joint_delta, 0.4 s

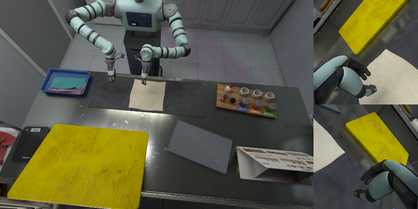R joints 108 56 -98 103 -133 70 -118, 573 -118 133, -1 0 -100, 100 0 -1, 23, tips 13 21 105, 18 57 106, 3 57 106. L joints 72 39 -46 101 79 -113 99, 573 93 132, 0 -1 -100, -100 0 0, 22, tips 13 -22 104, 18 -57 105, 4 -57 105. Torso joints 228. Base. Camera 1196 221 1055, -44 -3 -90, -9 100 1

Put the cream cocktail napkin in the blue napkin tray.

R499502500501500499500499t500499500i500501500m500501500 L501498499499500499501501t500501500i500499501m500499500 B500583500
